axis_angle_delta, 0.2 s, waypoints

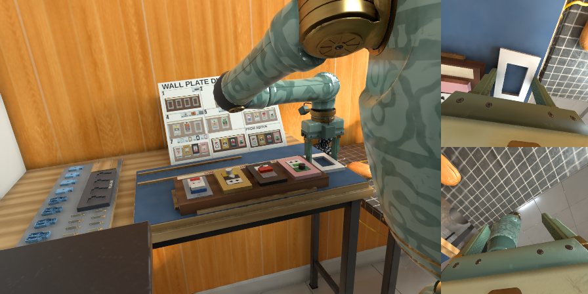R 465 -242 113, 0 0 -100, 0 -100 0, 110. L 435 180 35, 0 0 -100, 30 -95 0, 71. Base. Camera -437 348 408, 93 14 -34, 12 -99 -8

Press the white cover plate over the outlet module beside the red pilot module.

right position: 0.0 0.0 0.0
left position: 0.0 0.0 0.0; rotation: -0.04 -0.72 0.70 0.1; gripper: 6.0
base: 0.0 0.0 0.0
